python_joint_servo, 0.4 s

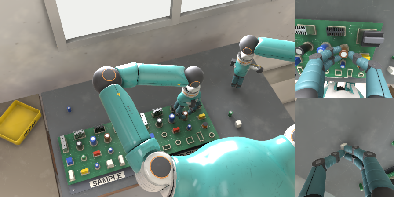R joints 115 74 -84 106 98 -81 -93, 514 -218 38, 0 0 -100, -87 50 0, 0, tips 0 -8 144, 12 6 145, -12 6 145. L joints 128 51 -87 120 -79 79 11, 395 38 60, 1 2 -100, 11 -99 -1, 14, tips 0 16 144, 12 -16 146, -12 -14 146. Torso joints 363. Base. Camera -328 350 1289, 55 -12 -83, -20 -98 1
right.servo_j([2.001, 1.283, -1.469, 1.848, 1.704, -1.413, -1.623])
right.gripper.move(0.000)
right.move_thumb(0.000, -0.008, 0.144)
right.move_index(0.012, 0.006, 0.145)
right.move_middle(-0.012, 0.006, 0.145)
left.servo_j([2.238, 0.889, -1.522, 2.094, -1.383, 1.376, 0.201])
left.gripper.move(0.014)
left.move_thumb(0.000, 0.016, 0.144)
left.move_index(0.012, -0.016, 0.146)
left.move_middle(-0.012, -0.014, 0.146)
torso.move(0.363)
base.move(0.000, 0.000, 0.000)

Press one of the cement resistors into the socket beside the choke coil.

right.servo_j([2.111, 1.271, -1.462, 1.981, 1.780, -1.454, -1.306])
right.move_thumb(0.000, 0.013, 0.131)
right.move_index(0.012, -0.010, 0.137)
right.move_middle(-0.012, -0.011, 0.136)
left.servo_j([2.250, 0.895, -1.522, 2.096, -1.368, 1.375, 0.195])
left.gripper.move(0.027)
left.move_thumb(0.000, 0.023, 0.145)
left.move_index(0.012, -0.024, 0.146)
left.move_middle(-0.012, -0.022, 0.146)
torso.move(0.362)
